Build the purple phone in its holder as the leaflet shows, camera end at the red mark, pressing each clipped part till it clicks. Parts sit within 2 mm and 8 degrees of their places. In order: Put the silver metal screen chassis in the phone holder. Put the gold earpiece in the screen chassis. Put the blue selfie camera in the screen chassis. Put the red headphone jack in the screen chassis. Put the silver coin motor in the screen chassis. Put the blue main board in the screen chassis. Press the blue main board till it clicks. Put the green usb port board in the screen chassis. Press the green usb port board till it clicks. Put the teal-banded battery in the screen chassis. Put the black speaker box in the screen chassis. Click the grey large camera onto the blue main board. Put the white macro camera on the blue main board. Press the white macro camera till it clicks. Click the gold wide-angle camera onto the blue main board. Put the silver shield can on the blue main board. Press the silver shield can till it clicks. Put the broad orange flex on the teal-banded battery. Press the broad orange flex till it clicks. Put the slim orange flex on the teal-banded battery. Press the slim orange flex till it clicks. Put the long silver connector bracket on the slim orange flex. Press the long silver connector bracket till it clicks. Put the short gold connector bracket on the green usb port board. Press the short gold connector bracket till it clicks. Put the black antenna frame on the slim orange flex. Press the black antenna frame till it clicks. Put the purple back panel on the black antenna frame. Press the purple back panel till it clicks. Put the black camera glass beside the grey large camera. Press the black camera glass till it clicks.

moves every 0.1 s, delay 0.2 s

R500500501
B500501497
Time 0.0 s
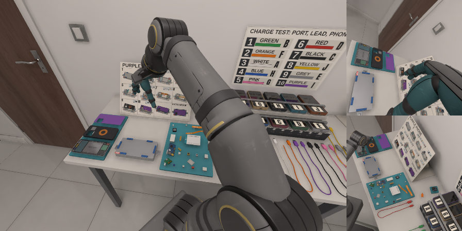C541 R480568350500600500434500575081t513490603i518589604m503590605e530553268 E458541

B500505490
B499511479
B498516468
B498521458
B499525449
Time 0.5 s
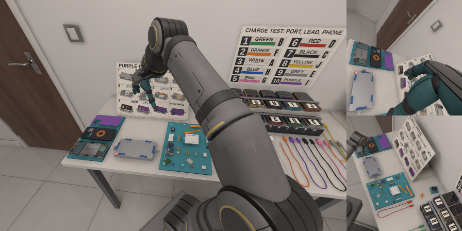C541 R478571349500600500437500578081t513490603i518589604m503590605e524557265 E458541

B499529441
B498532434
B498536429
B499538424
B499539421
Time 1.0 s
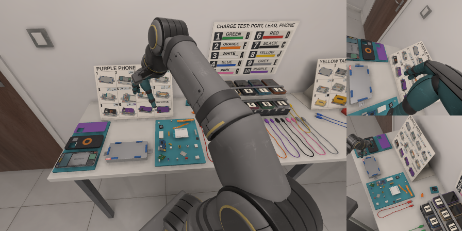C541 R481565345500600500440500580081t513490603i518589604m503590605e525550261 E458541

B499540419
B499540419
B499539421
B498537424
B498535428
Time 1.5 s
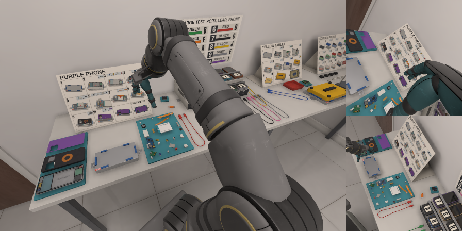C542 R477570348500600500441500581081t513490603i518589604m503590605e520555263 E458541

B499533434
B499530441
B499525450
B498520459
B499515468
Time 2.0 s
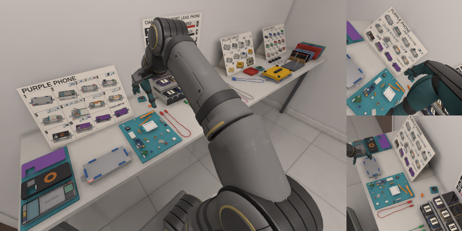C542 R474570346500600500437500578081t513490603i518589604m503590605e521556263 E458541

B499511478
B499505490
hold
hold
hold
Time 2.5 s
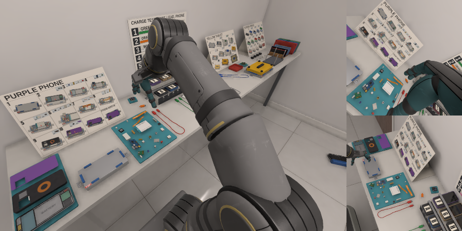C541 R479567348500600500433500575081t513490603i518589604m503590605e529553266 E458541

hold
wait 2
R500503501e500503500
R500511501e500511500
R500519501e500519500
R500524501e500524500
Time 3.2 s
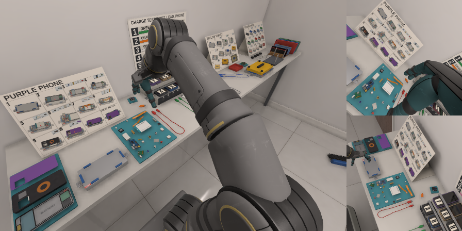C541 R479570348500600500433500575081t513490603i518589604m503590605e528554266 E458541

R499522501e500523500
R499516501e500517500
hold
hold
hold
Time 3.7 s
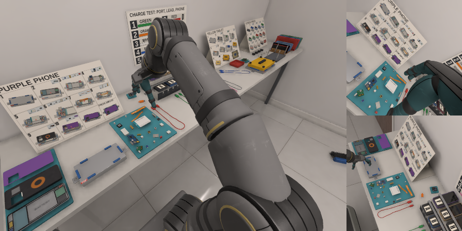C542 R478567343500600500434500575081t513490603i518589604m503590605e527553260 E458541

E501500
E516503
E544508
E578514
E603519
E612521
E601518
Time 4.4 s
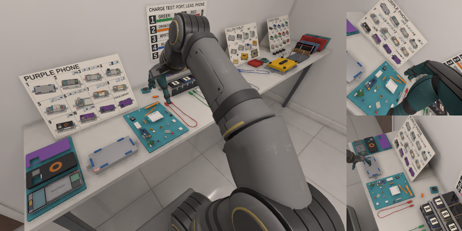C542 R485564350500600500442500581081t513490603i518589604m503590605e525549263 E470543

E572513
hold
hold
hold
hold
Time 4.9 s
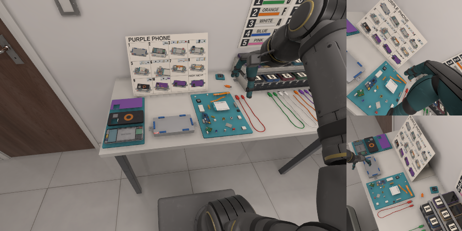C547 R549565338500600500488500599081t513490603i518589604m503590605e543550242 E495548

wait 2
R500501502
R495504508
R488509515
R477516525
R468521531
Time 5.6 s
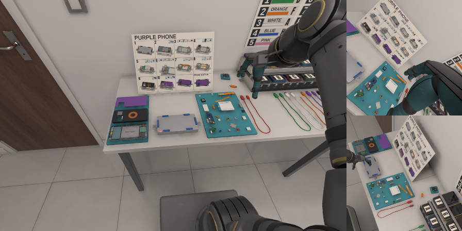C548 R551567340500600500491500600081t513490603i518589604m503590605e542550244 E495548

R457527529
R448531522
R441533513
R438534507
R437535503
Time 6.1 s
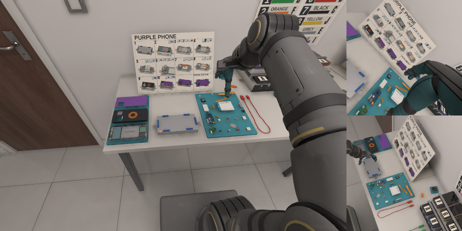C548 R533578351500600500491500600081t513490603i518589604m503590605e540549249 E495548

R438536501
R438537499
R438538497
R438539496
R438540496
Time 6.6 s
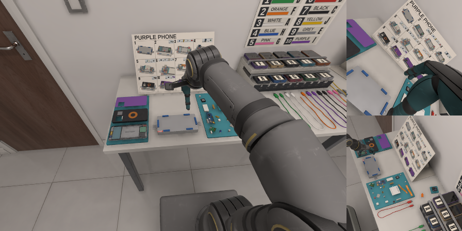C548 R505594352501600500492500600081t513490603i518589604m503590605e537548253 E495548

R438541496
R438541495
R438542495
R439542496
R444540496
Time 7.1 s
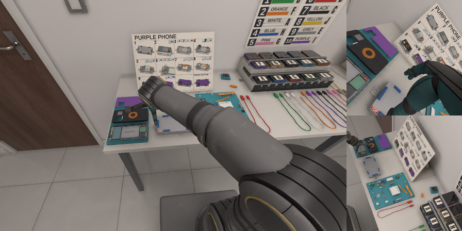C548 R476612349501600500491500600081t513490603i518589604m503590605e530548268 E495548

R451535496
R462528497
R473521499
R485512500
R494505500
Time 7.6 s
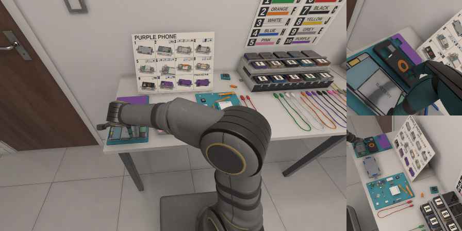C548 R453629347501600500491500600081t513490603i518589604m503590605e521553285 E495548

hold
hold
hold
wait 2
R502499501
hold
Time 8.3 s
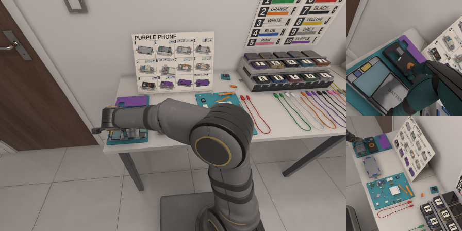C548 R451631347500600500491500600081t513490603i518589604m503590605e520554286 E495548

R502499501
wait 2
Rm500499500
Ri498500500m500487500
Ri497500500m500460488
Ri496500500m501454471
Ri497500500m502464460
